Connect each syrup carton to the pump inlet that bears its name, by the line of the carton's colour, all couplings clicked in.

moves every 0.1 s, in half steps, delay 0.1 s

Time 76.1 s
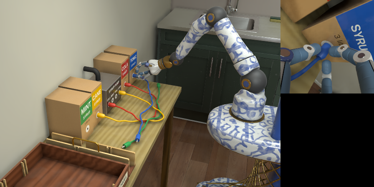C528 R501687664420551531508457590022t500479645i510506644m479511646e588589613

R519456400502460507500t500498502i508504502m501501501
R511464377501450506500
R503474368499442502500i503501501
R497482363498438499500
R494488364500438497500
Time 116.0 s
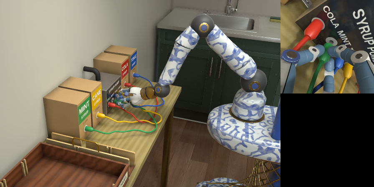C528 R478691592422548541519456588012t500486646i508505645m486513647e565589575

hold
R496500502
hold
hold
R500502500
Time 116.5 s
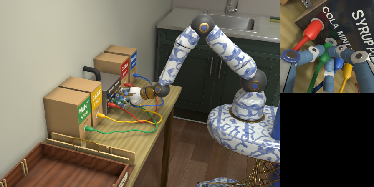C528 R477691592422548541519456588012t500486646i508505645m486513647e565589575

hold
R497500500
R496500502
R496500502
R495500504
R494502501
R497502500
R499498502
R498498503
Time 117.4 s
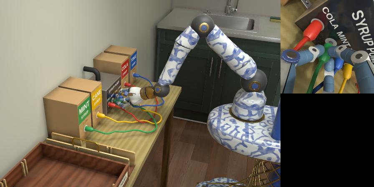C528 R477691592422548541519456588012t500486646i508505645m486512647e564589575

hold
R495500504
hold
R495498504
hold
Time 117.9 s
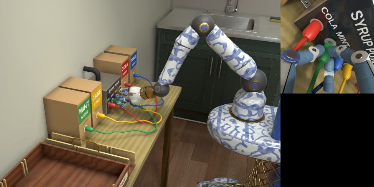C528 R477691592422548540519456588012t500486646i508505645m486512647e565589575

R492500504499502502500
R492500504
R492500504498502499500
R492498504
R491498506
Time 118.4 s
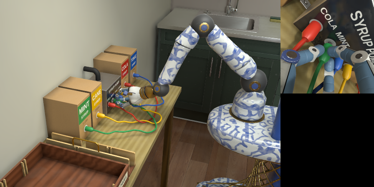C528 R477691592423549541519457588012t500486646i508504645m486512647e565589575

R491500506500502500500
R491500506498502499500
hold
R492500504498502499500
R495500504
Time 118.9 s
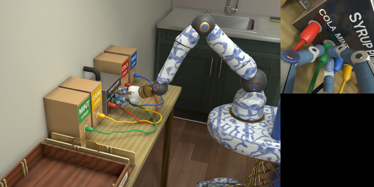C528 R476691592424550541519458589012t500486646i508504645m486512647e565589575

R494500505498500499500
R492500504
R492500504
R491500506500502500500
R491500506498502499500
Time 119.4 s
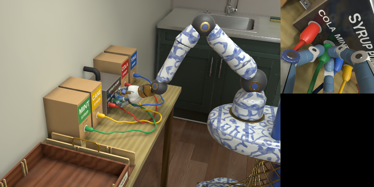C528 R476690592424551540519458589012t500486646i508504645m486512647e565589575

hold
hold
R492502504498502499500
hold
R495502504
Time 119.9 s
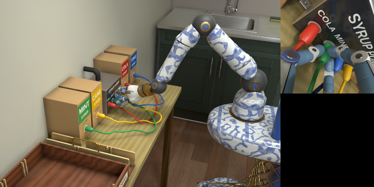C528 R475690592425553540519459589012t500486646i508504645m486512647e566588574

hold
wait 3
R494500505
R499500502500500500500
hold
hold
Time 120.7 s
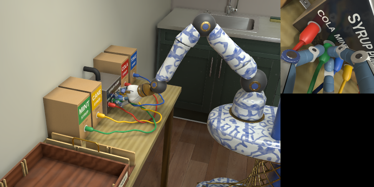C528 R476690593425553540519459589012t500486646i508504645m486512647e566588574

hold
hold
R502504501505500506500
R502506501510500510500
R502506501
R499502502503500502500
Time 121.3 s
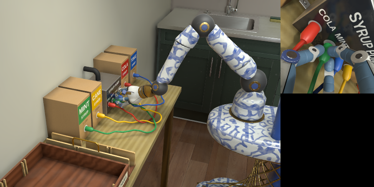C528 R476691592423549541520457588012t500486646i508504645m486512647e565589574

R495500504
R492500504t500516492i485492490m520485487
R488500506
R484500508
R481500509
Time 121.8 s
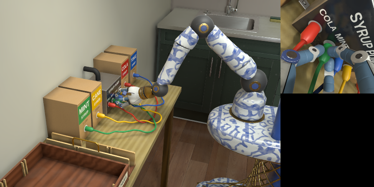C528 R476691593423548542520456588012t500486646i508504645m486512647e564590574

R477500511
R474500511
R474500511
R480498510
R481500509
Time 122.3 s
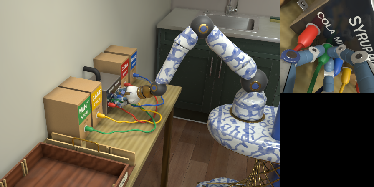C528 R474691593423549542520456588012t500486646i507504644m485512647e564590574

R491500506
R498500503
R498500503
R498500503
hold
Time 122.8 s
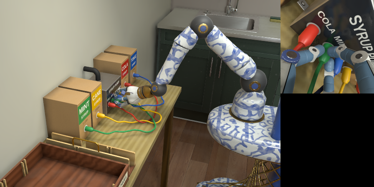C528 R474691593423548542520456588012t500486646i508505645m486513647e564590574

Rm519484487
hold
R502500501
R507500498
hold
Ri484491489
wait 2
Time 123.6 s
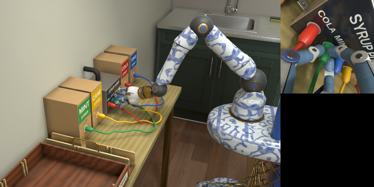C528 R475691593423548542520456588012t500486646i508504645m486513647e564590574

Rt500508496i492496495m510491495
R504500498t500501500i499500500m501500500
R504498498t500499500i501500500m499500500
R507496498t500498500i501501500m499500500
R511490496t500498499i502501499m498500499
R514480495t500498499m498500499
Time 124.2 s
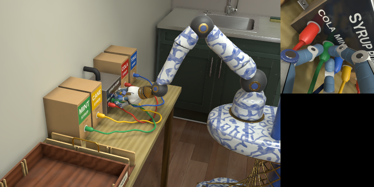C528 R476691593423548542520456588016t500484647i509505645m484514648e564590574

R519468491t500492500i510506501m493502499
R527456490t500487500i515509501m488504499
R541438485500500497500t500486500i516510501m488504499
R551426481498500496500i512507501m492502500
R558418478496500495500t500495500
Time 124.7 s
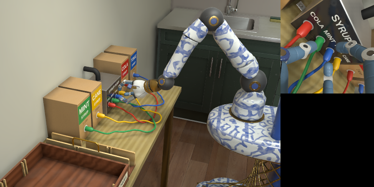C528 R483679590423549542520456588044t500470646i524514646m473517646e573581572

R560418480496502495500m499499500
R557426480498502493500
R549438481498500493500
R538452486496500495500
R527464490496500495500
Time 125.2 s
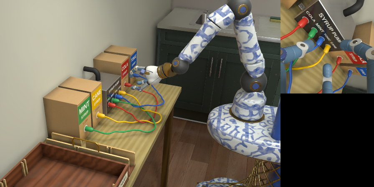C528 R497661585426553540518458589050t500467646i528516646m471517646e597567566

R515480493
hold
R500500500
hold
hold
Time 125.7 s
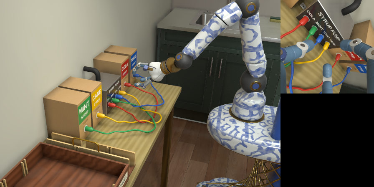C528 R500657583427555540517458589050t500467646i528516646m471517646e604565565

hold
hold
hold
hold
hold
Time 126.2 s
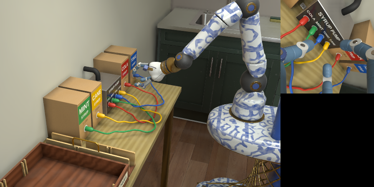C528 R500657583427555540517458589050t500467646i528516646m471517646e604565565

hold
hold
hold
hold
hold
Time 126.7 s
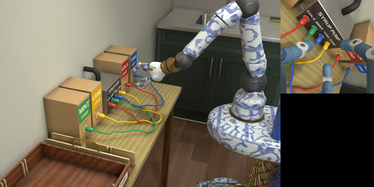C528 R500657583427555540517458589050t500467646i528516646m471517646e604565565

done
